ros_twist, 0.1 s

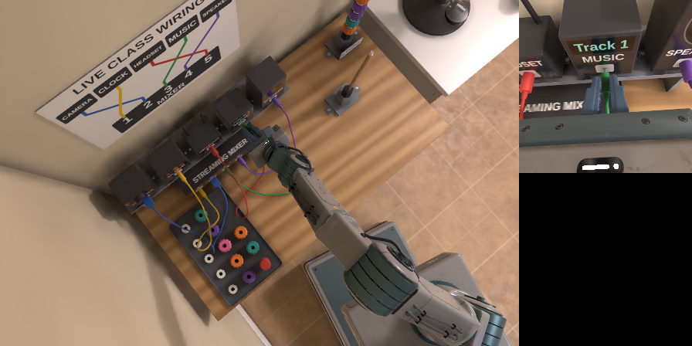R 720 227 130, 78 18 -59, 22 -97 0, 10. Camera 456 333 1206, 13 -7 -99, -45 -89 0

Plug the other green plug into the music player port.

twist: {linear: {x: 0.023, y: 0.007, z: 0.001}, angular: {x: 0.00, y: 0.00, z: 0.00}}
gripper: {position: 0.000}
